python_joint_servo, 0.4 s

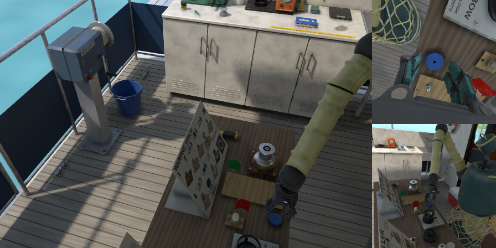R joints 147 15 35 131 -50 -39 -29, 521 -50 883, 0 0 -100, 99 11 0, 64. Torso joints 510. Camera 654 686 1960, 24 -70 -68, -95 -32 0
arm.servo_j([2.574, 0.266, 0.604, 2.281, -0.874, -0.687, -0.509])
arm.gripper.move(0.064)
torso.move(0.510)

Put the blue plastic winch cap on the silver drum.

arm.servo_j([2.563, 0.259, 0.597, 2.281, -0.885, -0.673, -0.511])
